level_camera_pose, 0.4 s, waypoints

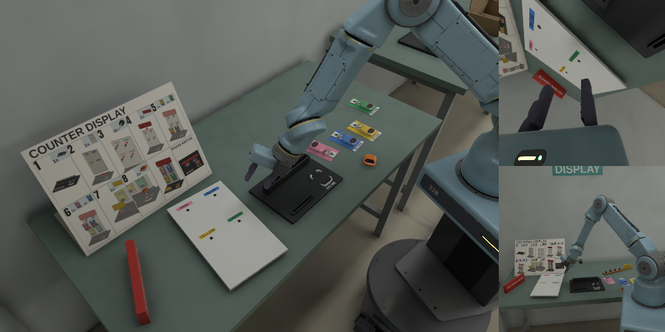R 45 722 669, -45 88 -17, 89 45 -6, 45. Base. Camera 850, 0 70 71, 100 0 0
R511681417455588483589545494045 B500500500

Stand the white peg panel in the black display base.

R507689416445577468573563527045
